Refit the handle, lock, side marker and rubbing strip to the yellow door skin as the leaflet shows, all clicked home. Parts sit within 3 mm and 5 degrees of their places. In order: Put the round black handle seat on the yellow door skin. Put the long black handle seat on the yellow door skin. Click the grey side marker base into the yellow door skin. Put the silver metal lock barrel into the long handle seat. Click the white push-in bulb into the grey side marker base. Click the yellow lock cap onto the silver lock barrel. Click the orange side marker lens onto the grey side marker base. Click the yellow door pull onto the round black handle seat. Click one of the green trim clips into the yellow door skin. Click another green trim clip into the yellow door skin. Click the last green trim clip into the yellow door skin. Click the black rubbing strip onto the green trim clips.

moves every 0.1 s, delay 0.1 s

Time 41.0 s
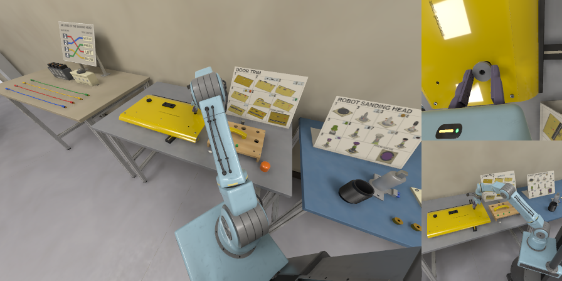C547 R476629441461591515537500593033e497556356 E470547

R501509500
R500510500
R500514500
R501514500
R501514500
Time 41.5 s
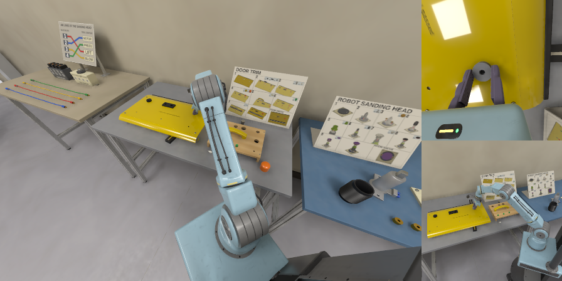C547 R476634441461591515537500593033e497558357 E470547

R501514500
R501514500500500498500
hold
R501514500
R501513500
R501506500
R500499500
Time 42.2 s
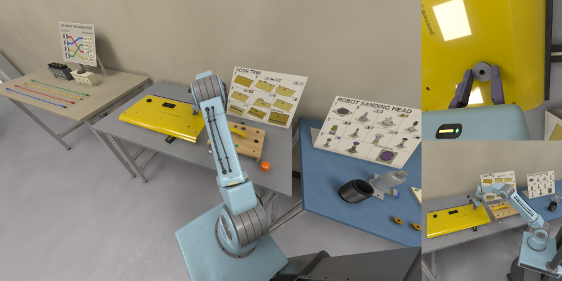C547 R476635442460590516537500593033e497558358 E470547

R500498500
hold
R501497500
hold
R501497500500500500510
hold
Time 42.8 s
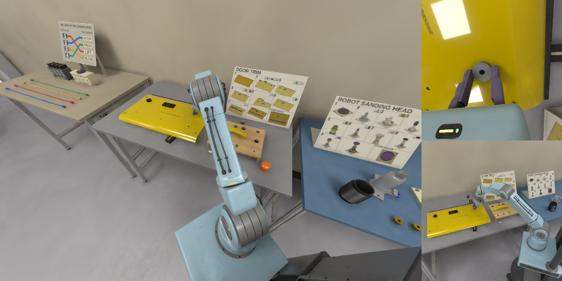C547 R476634441462591515537500593033e497558357 E470547

hold
hold
hold
R500501501
R501500503
R503493502
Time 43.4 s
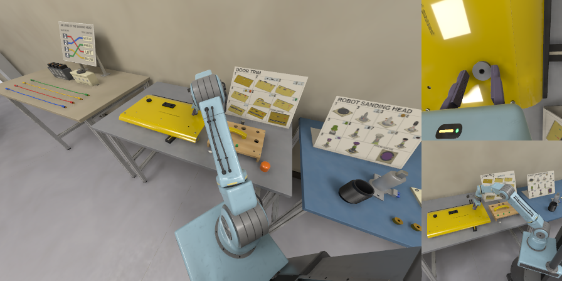C547 R476634442462591515537500593043e497558357 E470547

R506485499500500500495
R517478495501502501500
R531477492501505501500
R543481490501507502500
R547488489501508503500
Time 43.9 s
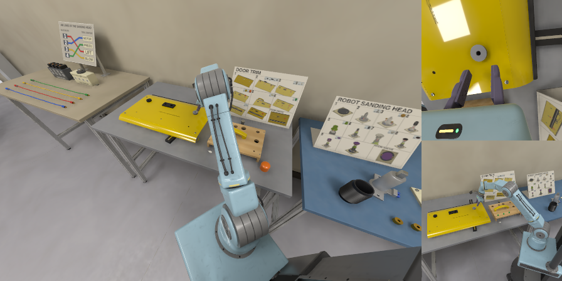C547 R486624440461590518541499591038e501552354 E470547

R551494488501509503500
R551497488502509503500
R551500488502509503500
R552502488501509503500
R552504488501509503500
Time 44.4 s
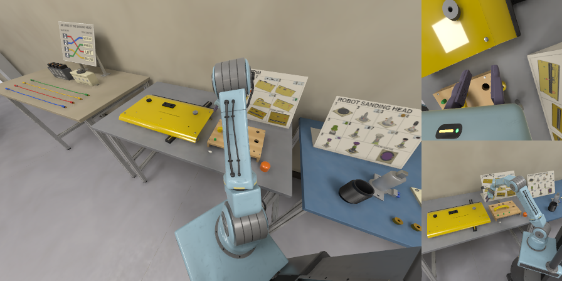C547 R514622433460587528556499583038e513543348 E470547

R553505489502509502500
R551506490502509502500
R551508489502510502500
R550510490502509502500
R545511491503508502500
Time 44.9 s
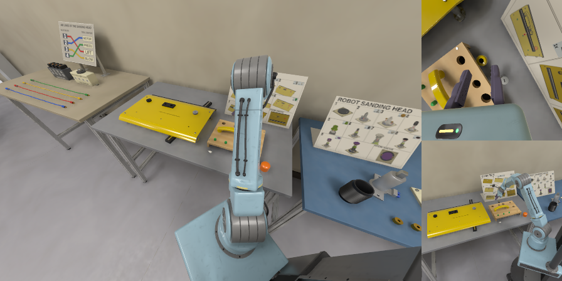C547 R539625427461585537568500573038e526541346 E470547

R533514495502507502500
R521514497501505501500
R510509499
hold
hold
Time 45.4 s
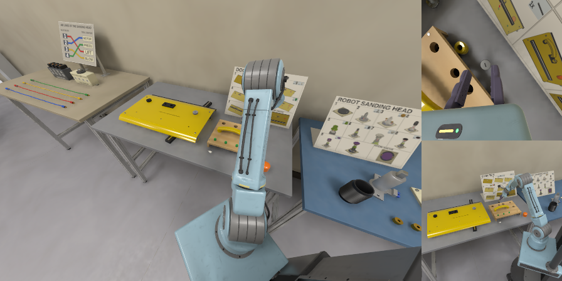C547 R555631425463582543575499566038e534543347 E470547

hold
R498511501
R495522503500500501500
R494525505
R495520504
R496512501
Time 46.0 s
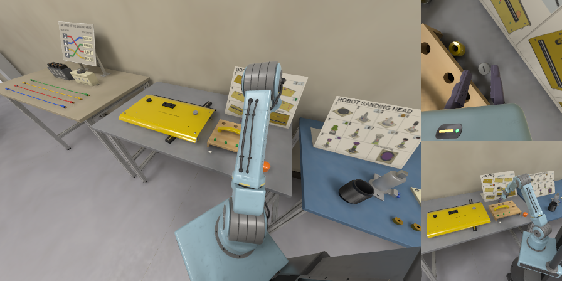C547 R553638426463582543575500566038e535546351 E470547

R497504499
hold
hold
R500500500500500500474
hold
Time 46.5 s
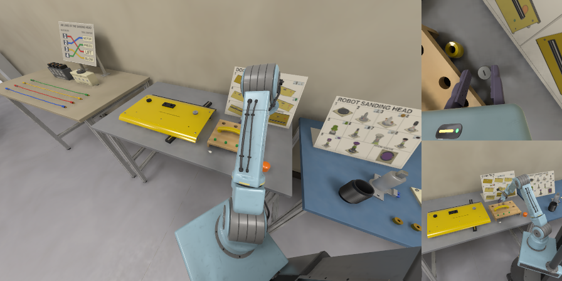C547 R552641426463582543575500566038e535547352 E470547

hold
hold
hold
hold
hold
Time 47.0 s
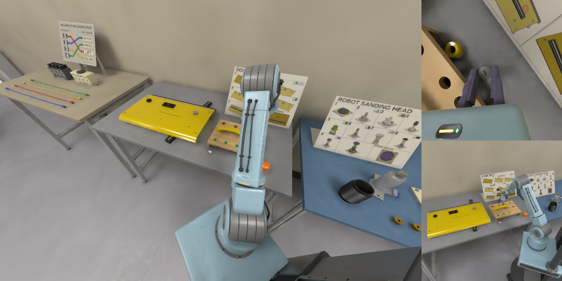C547 R552641426463582543575500566023e535547352 E470547

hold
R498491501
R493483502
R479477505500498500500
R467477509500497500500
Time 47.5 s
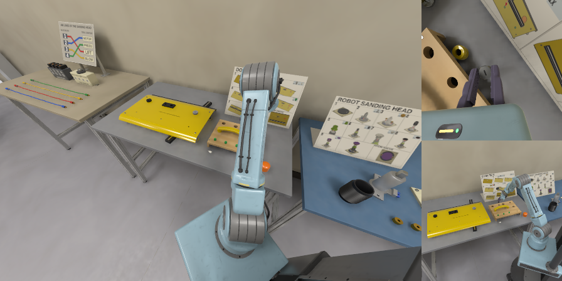C547 R550636427463582543575500566023e534546351 E470547

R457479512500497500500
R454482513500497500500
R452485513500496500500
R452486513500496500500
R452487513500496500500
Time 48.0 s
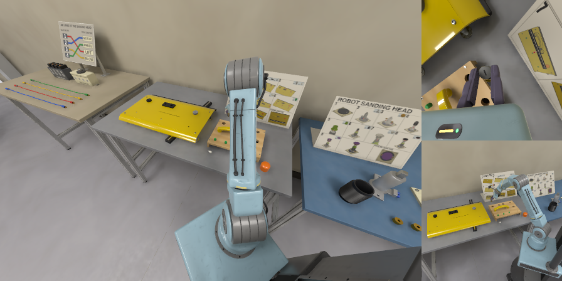C547 R526626433460582540571500571023e522542348 E470547

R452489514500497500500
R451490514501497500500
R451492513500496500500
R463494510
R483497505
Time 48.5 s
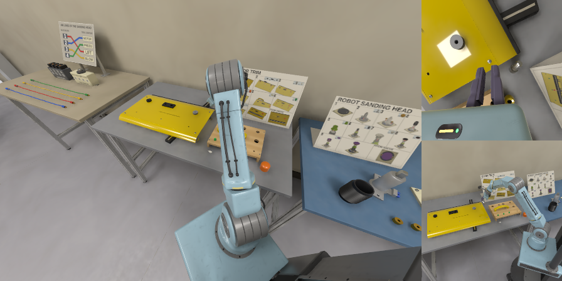C547 R500621441457582537566500575012e509544348 E470547

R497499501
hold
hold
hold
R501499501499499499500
